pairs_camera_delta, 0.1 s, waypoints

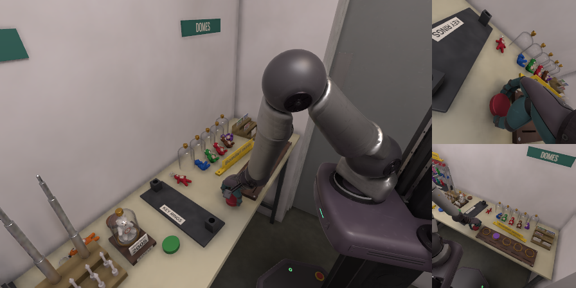R 67 215 827, 10 80 59, -60 -42 67, 51, tips 15 14 124, 24 80 125, 6 80 125, -9 41 63, -21 39 56. Base. Camera 1499, 0 -84 -54

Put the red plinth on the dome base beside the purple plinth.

position x=+6 y=-20 z=+0 rotation rx=-0.2 ry=+0.4 rz=+0.4 grip=-15 thumb thumb_x=+1 thumb_y=+7 thumb_z=-1 index index_x=-1 index_y=-5 index_z=+0 middle middle_x=+0 middle_y=-3 middle_z=-1 ring ring_x=+0 ring_y=+0 ring_z=-2 little little_x=+1 little_y=+0 little_z=-1 | base forward=-1 left=+0 turn_left=+0.0
